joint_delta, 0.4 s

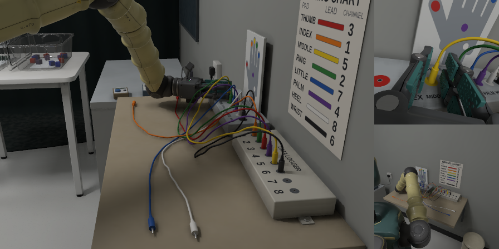R joints 109 -12 24 72 -120 -89 -42, 984 -48 871, 68 -73 0, -73 -68 0, 24. Torso joints 524. Base. Camera 242 -920 1219, 52 76 -38, 83 -56 0

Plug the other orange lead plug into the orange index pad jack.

R505498504507504496505499 B500500500
